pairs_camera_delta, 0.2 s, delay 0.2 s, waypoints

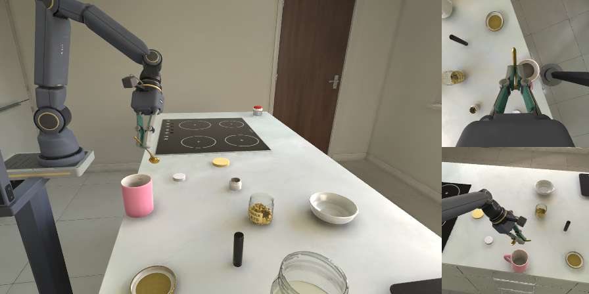R -196 -12 652, -3 97 -23, -98 1 17, 4. Camera 1340, 2 -93 -36

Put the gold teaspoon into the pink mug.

position x=-26 y=+11 z=-13 rotation rx=-12.3 ry=+0.5 rz=+9.4 grip=-4
